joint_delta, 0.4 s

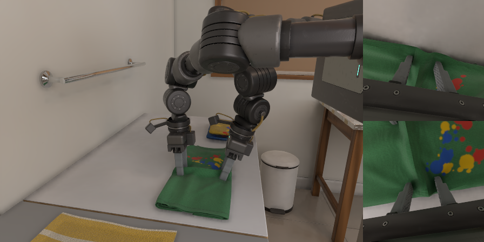R joints 97 -12 -123 113 -67 -20 41, 410 -6 18, 30 -3 -95, -11 -99 0, 45. L joints 89 -11 -115 61 -70 15 -23, 537 -23 17, -8 1 -100, -12 -99 0, 44. Torso joints 651. Camera 471 714 384, 9 -95 -29, -100 -9 1

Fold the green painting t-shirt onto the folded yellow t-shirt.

R497501497498502497497495 L499498498495501502497495
